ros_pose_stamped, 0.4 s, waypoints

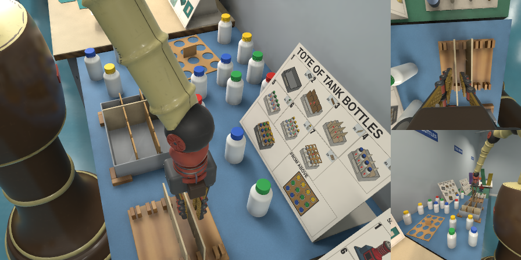R 432 -511 100, 0 0 -100, -100 2 0, 21. Base. Camera 322 -855 777, 22 63 -75, 94 -34 0
pose: {position: {x: 0.4324, y: -0.5107, z: 0.1004}, orientation: {x: 0.701, y: -0.714, z: -0.002, w: 0.001}}
gripper: {position: 0.0206}
base: {forward: 0.0000, left: 0.0000, turn_left: 0.000}

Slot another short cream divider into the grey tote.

pose: {position: {x: 0.4312, y: -0.5106, z: 0.1011}, orientation: {x: 0.700, y: -0.714, z: -0.002, w: 0.001}}
gripper: {position: 0.0003}
base: {forward: 0.0002, left: 0.0001, turn_left: 0.000}
